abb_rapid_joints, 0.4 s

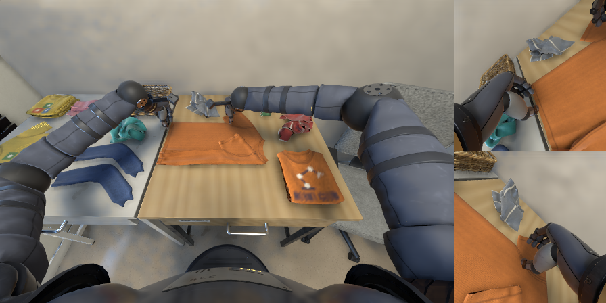R joints 92 15 -108 76 51 -50 73, 684 -9 863, 14 2 -99, 98 17 15, 37, tips 15 21 124, 21 73 126, 4 73 126, -12 73 121, -27 75 109. L joints 61 47 -57 98 47 -75 43, 618 246 887, 0 0 -100, -100 1 0, 27, tips 15 -26 125, 21 -68 125, 4 -68 125, -12 -68 122, -28 -71 109. Torso joints 623. Base. Head 0 52. Camera 119 0 1328, 62 0 -79, 0 -100 0
T_ROB_R: MoveAbsJ [91.7,15.0,-108.4,75.7,51.3,-49.9,72.6], vmax, fine, tool0;
T_ROB_R: g_MoveTo 36.6;
T_ROB_R: Set_thumb [15.3,21.0,124.4];
T_ROB_R: Set_index [20.7,72.7,125.6];
T_ROB_R: Set_middle [3.9,72.6,125.6];
T_ROB_R: Set_ring [-12.4,73.0,121.3];
T_ROB_R: Set_little [-27.5,75.2,109.1];
T_ROB_L: MoveAbsJ [60.6,46.9,-56.7,97.7,46.9,-75.2,43.0], vmax, fine, tool0;
T_ROB_L: g_MoveTo 27.0;
T_ROB_L: Set_thumb [15.1,-26.0,124.6];
T_ROB_L: Set_index [20.9,-67.9,125.2];
T_ROB_L: Set_middle [3.9,-68.0,125.3];
T_ROB_L: Set_ring [-12.4,-68.3,121.7];
T_ROB_L: Set_little [-27.9,-70.7,109.2];
Set_torso [622.6];
Set_base [0.0,0.0,0.0];
Set_head [0.1,52.1];

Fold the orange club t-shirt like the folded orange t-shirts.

T_ROB_R: MoveAbsJ [92.0,15.4,-108.4,76.9,50.8,-50.5,73.3], vmax, fine, tool0;
T_ROB_R: g_MoveTo 36.4;
T_ROB_R: Set_thumb [15.3,21.1,124.4];
T_ROB_R: Set_index [20.8,72.9,125.6];
T_ROB_R: Set_ring [-12.8,73.8,121.7];
T_ROB_R: Set_little [-27.4,75.3,109.1];
T_ROB_L: MoveAbsJ [60.6,47.4,-56.6,98.7,46.9,-75.6,43.4], vmax, fine, tool0;
T_ROB_L: Set_thumb [15.2,-26.0,124.6];
T_ROB_L: Set_index [20.9,-68.1,125.2];
T_ROB_L: Set_middle [3.9,-68.1,126.0];
T_ROB_L: Set_ring [-12.4,-68.4,121.7];
T_ROB_L: Set_little [-27.9,-70.8,109.2];
Set_base [53.6,0.0,0.0];
Set_head [0.0,52.0];
